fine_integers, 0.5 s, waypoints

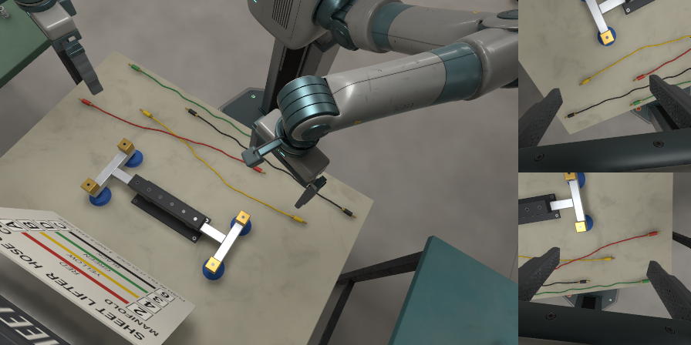R 692 -34 343, 0 0 -100, 0 -100 0, 128. L 523 418 312, -1 0 -100, 0 -100 0, 128. Base. Camera 774 531 949, -33 -21 -92, -74 67 11
69167,-3422,34285,-31389,27,77,12800,52314,41760,31155,-31390,9,82,12800,0,0,0

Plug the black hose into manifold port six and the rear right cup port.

68614,-2962,34592,-31439,7,6,12800,51773,42195,31235,-31440,3,-3,12800,-5310,737,2150
